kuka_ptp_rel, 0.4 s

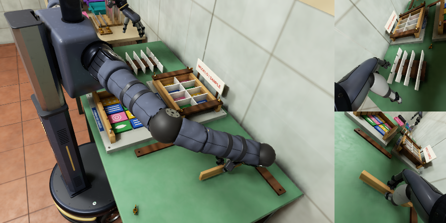R joints 51 92 -72 59 136 -89 -119, 316 -639 52, 0 0 -100, 20 98 0, 7, tips 15 33 124, 23 55 125, 6 55 125, -10 41 57, -22 41 52. L joints 119 77 -117 117 109 -53 -21, 460 269 173, 1 0 -100, -57 82 -1, 96, tips 15 9 124, 24 -102 125, 6 -102 125, -10 -41 66, -21 -39 60. Torso joints 656. Base. Camera -215 -884 801, 48 55 -68, 80 -60 9

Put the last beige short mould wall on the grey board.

R: PTP_REL {A1 1.04, A2 1.14, A3 1.82, A4 1.03, A5 -1.17, A6 -1.88, A7 1.81}
R: GRIP(0.0)
